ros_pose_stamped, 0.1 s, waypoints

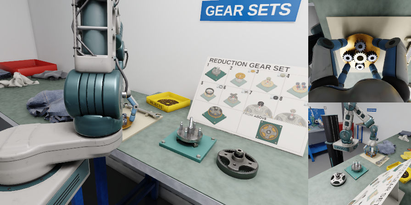R 403 -82 36, 0 0 -100, 35 -94 0, 97, tips 0 -58 157, 59 0 158, 0 58 158, -57 0 157. Base. Camera -241 -349 371, 92 17 -36, 20 -98 4
pose: {position: {x: 0.4027, y: -0.0821, z: 0.0364}, orientation: {x: 0.984, y: 0.177, z: -0.001, w: 0.001}}
gripper: {position: 0.0970}
thumb: {thumb_x: 0.0000, thumb_y: -0.0577, thumb_z: 0.1572}
index: {index_x: 0.0590, index_y: 0.0000, index_z: 0.1575}
middle: {middle_x: 0.0000, middle_y: 0.0584, middle_z: 0.1576}
ring: {ring_x: -0.0570, ring_y: 0.0000, ring_z: 0.1574}
base: {forward: 0.0000, left: 0.0000, turn_left: 0.000}

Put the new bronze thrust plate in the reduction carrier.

pose: {position: {x: 0.4027, y: -0.0829, z: 0.0813}, orientation: {x: 0.985, y: 0.175, z: -0.001, w: 0.000}}
gripper: {position: 0.0822}
thumb: {thumb_x: 0.0000, thumb_y: -0.0372, thumb_z: 0.1537}
index: {index_x: 0.0275, index_y: 0.0000, index_z: 0.1510}
middle: {middle_x: 0.0000, middle_y: 0.0264, middle_z: 0.1511}
ring: {ring_x: -0.0245, ring_y: 0.0000, ring_z: 0.1499}
base: {forward: 0.0000, left: 0.0000, turn_left: 0.001}
